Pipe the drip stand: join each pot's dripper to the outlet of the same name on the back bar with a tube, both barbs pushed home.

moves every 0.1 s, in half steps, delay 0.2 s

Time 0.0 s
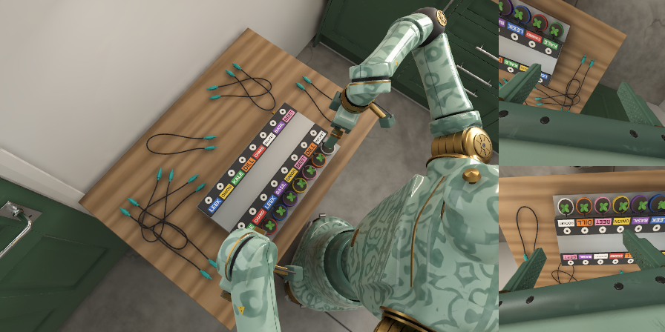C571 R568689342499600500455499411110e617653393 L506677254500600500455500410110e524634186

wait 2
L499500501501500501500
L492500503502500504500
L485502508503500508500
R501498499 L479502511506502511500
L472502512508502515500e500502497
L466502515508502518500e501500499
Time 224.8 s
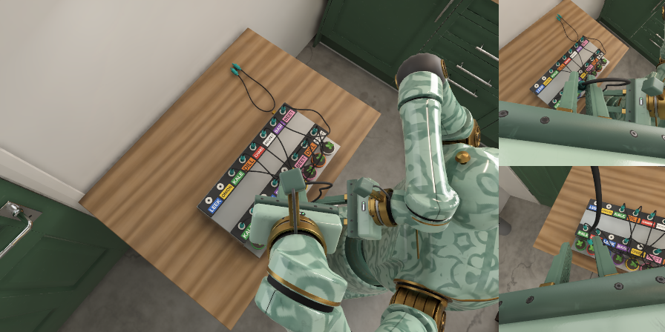C571 R545673280429570508512500599031e596640347 L523624283510571570599499487012e552639212

R500596494500512500500
R494592497499508499500
R489582500499504499500
R486570503500502500500
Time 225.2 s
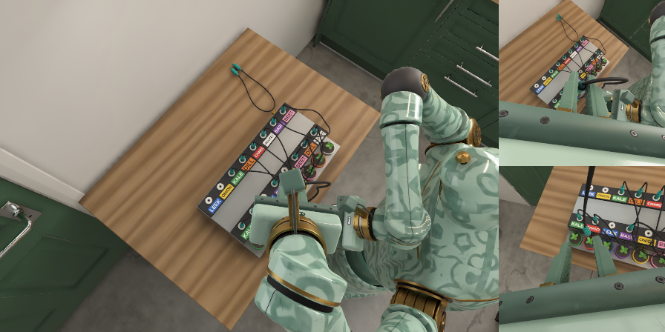C571 R545694279431571514520500598031e589647343 L523624283510571570599499487012e552639212

R487550502
R490530502
R496514502
hold
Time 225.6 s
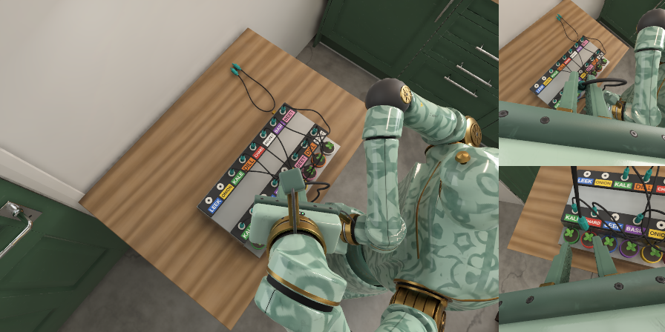C571 R542707279431571515522500598031e585653342 L523624283510571570599499487012e552639212

hold
hold
hold
hold
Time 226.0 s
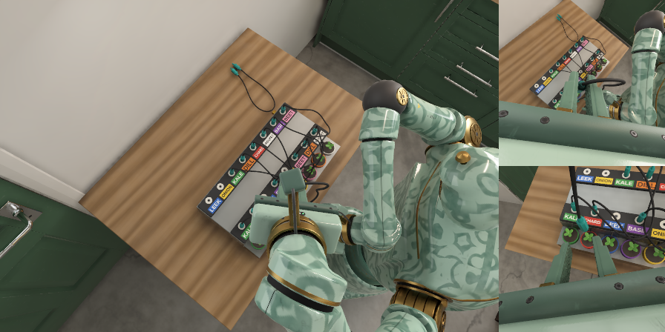C571 R541709279431571515521500598031e585654342 L523624283510571570599499487012e552639212

hold
hold
hold
hold
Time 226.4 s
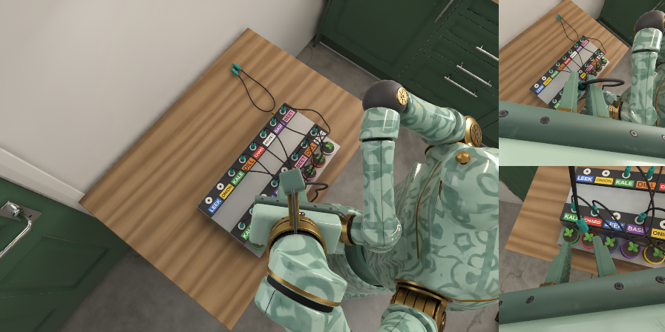C571 R541709279431571515521500598031e585654342 L523624283510571570599499487012e552639212

hold
hold
R492504506498500496500
R483506512498500493500
R471506514498500493500
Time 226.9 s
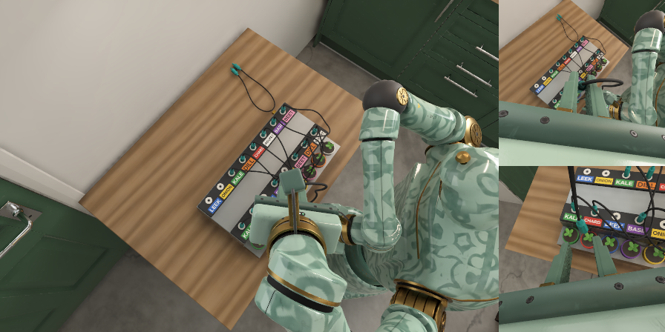C571 R541709279431571515521500598031e585654342 L523624283510571570599499487012e552639212

R464504512500500494500
R466502509
R476500505
R487498502
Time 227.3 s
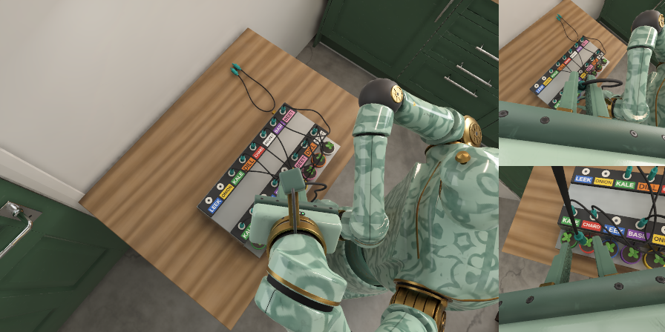C571 R534710282435574515522500598031e584657345 L523624283510571570599499487012e552639212

hold
hold
R503500500499500501469
hold
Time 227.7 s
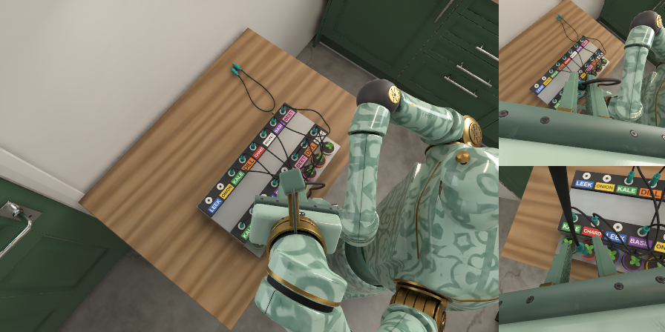C571 R532710283435574515522500598031e583657345 L523624283510571570599499487012e552639212

hold
hold
hold
hold
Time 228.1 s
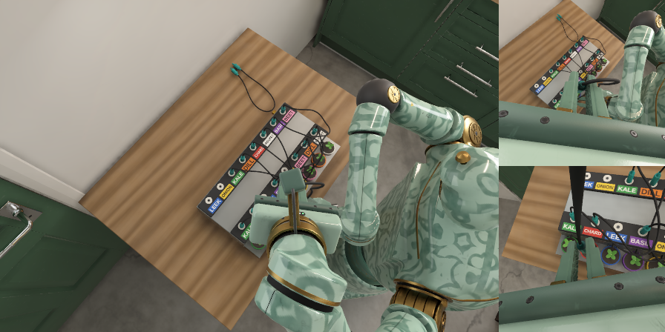C571 R532710283434574514522500598012e583657345 L523624283510571570599499487012e552639212

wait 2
L499500499
L490504490
R501496501 L474510478
R506486511500502500500 L449518460499502501500
R512472522500506500500 L430526445500504503500
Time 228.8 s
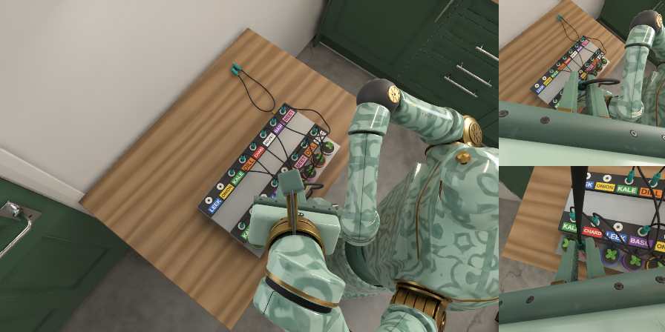C571 R532710283434574514522500598012e583657345 L522625282510571570599499487012e551640211

R521450542500510500500 L422534443500504503500
R531432557501512501500 L425544448499504501500
R539418570501514501500 L440562476499504501500
R539416575501516501500 L458580504500504500500
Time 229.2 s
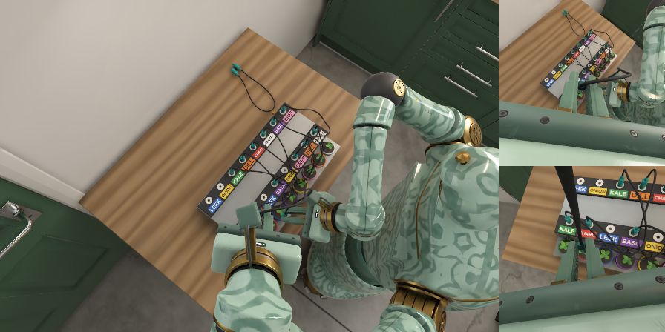C571 R535703289435574517526501597012e588651351 L507631271511571570599500484012e548642213

R538422580501516501500 L470592526500504500500
R536434584501516501500 L476598537500504500500
R537454595501516501500 L477596550500506500500
R534476604503516500500 L475592559
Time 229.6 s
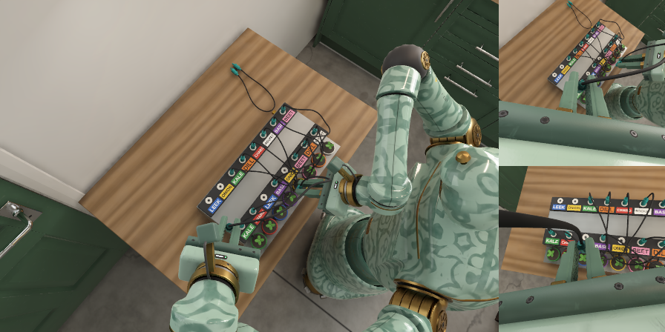C571 R543686304436573524536501593012e599642363 L498648273513571569598500481012e541653208

R531498604503518500500e542506572 L471588566500504500500e474536525
R524514591500518500500e534514565 L469586565500504500500
R509540558501516501500e507520534 L475590553501504501500
R493566519501516501500 L480600542501504501500
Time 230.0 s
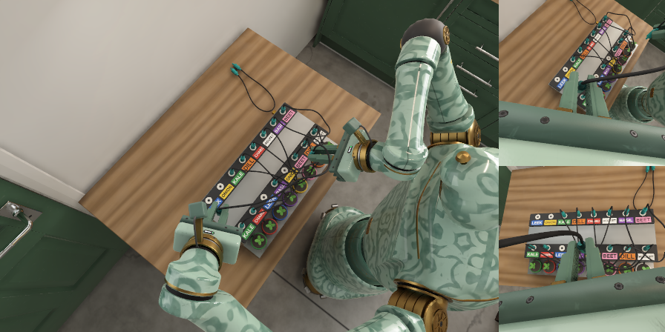C571 R550682324438572532546500589012e609642377 L492668286516571568597500477012e535662212

R480588484503516500500 L484608529503504500500
R474598470501514501500 L485612524501504499500
R472602471501512501500 L488612524500504500500
R474600478499510501500 L491612527499504501500
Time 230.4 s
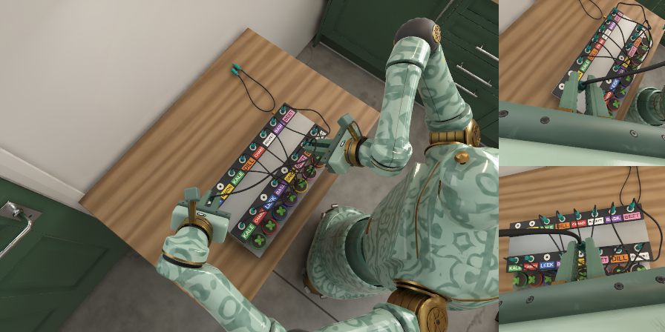C571 R547697327442571539556500583012e600648373 L488689294519571568596500474012e531673214

R474594492499506501500 L495606531500504500500
R477588503 L498600537500504500500
R483572512 L509584549
R488556510e484530499 L516570559
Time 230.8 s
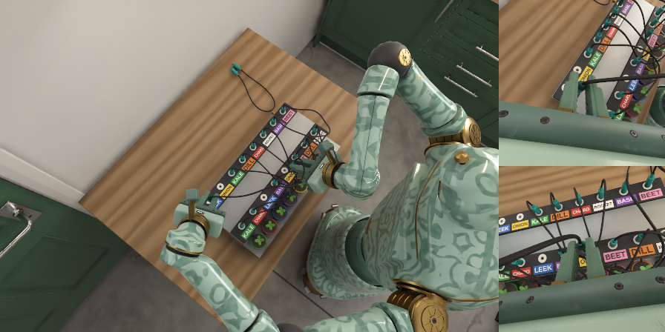C571 R542718325444571543561500579012e589658368 L486712300521571567596500471012e528684217

R493536507e494508497 L517552555
R494522503e497500492 L514538543
L511522529
L506514517
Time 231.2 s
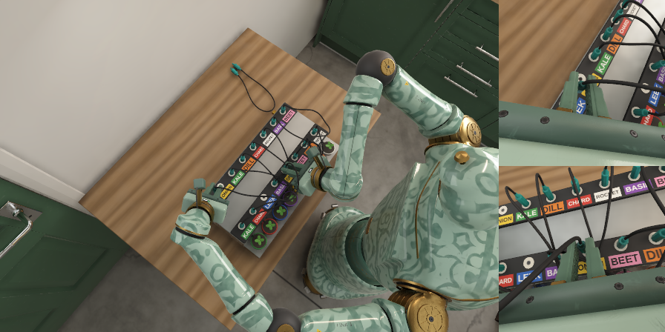C571 R539729327444571543561500579012e587662368 L489726311521571567595500470012e527690223

L504504507
hold
L501498499
hold
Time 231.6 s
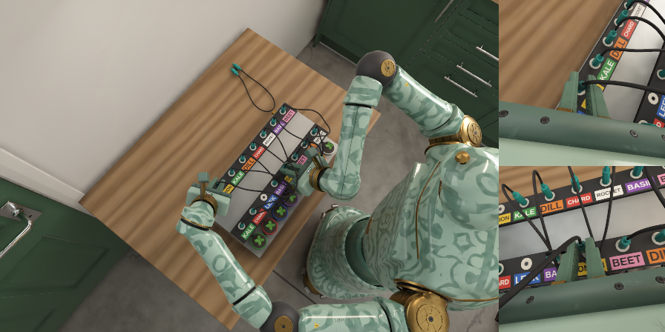C571 R539729327444571543561500579012e587662368 L490729315521571567595500470012e527691225

hold
hold
hold
hold
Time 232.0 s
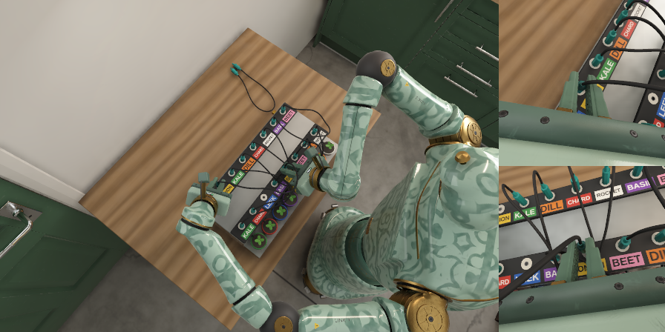C571 R539729327444571543561500579012e587662368 L490729314521571567595500470012e527691225

R504500501 L503502500
L506504503501500499500
R507500501 L507506504
R507500501499500501500 L506506503
R504504501 L504510501
R501512501 L503514500
